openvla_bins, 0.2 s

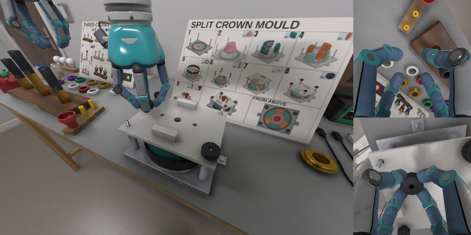R -62 -32 243, 0 79 62, 98 -12 15, 21, tips 0 -18 123, 17 0 123, 0 17 123, -17 0 123. L -307 -187 292, 1 79 62, -32 59 -74, 35, tips 0 24 123, 24 0 123, 0 -24 123, -24 0 123. Base. Head 0 38. Camera 252, 0 -78 -62

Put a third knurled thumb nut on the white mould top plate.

107 139 118 127 125 124 13 128 128 128 128 128 128 128 128 128 128 128 128 128 128 128 128 128 128 70 128 128 128 128 128 128 128 128 128 128 128 128 128 128 128 128 128
